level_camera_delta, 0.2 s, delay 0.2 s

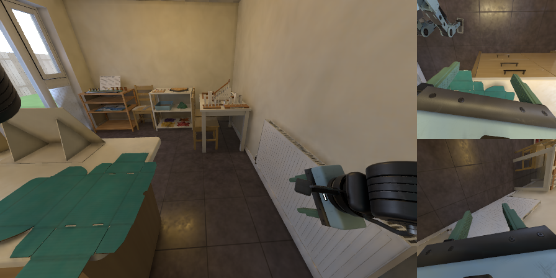R 242 309 252, -7 77 63, -7 -64 77, 65. L -526 183 -43, 0 100 0, -99 0 17, 110. Base. Head 10 29. Camera 438, 0 49 87, 100 0 0

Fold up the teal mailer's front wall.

R500500500 L501500500 B519475555
